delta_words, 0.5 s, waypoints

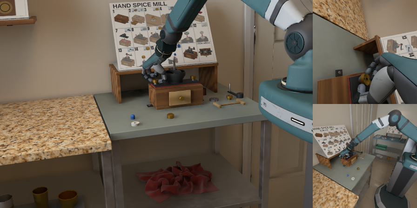R -14 343 1472, 19 95 25, -80 0 60, 16, tips 17 25 106, 17 69 108, 6 43 74. Base. Camera 1273, -1 28 96, 100 5 0

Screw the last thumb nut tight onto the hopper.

R right 0 tipaway 0 close 7t500503500i501491499m500500500
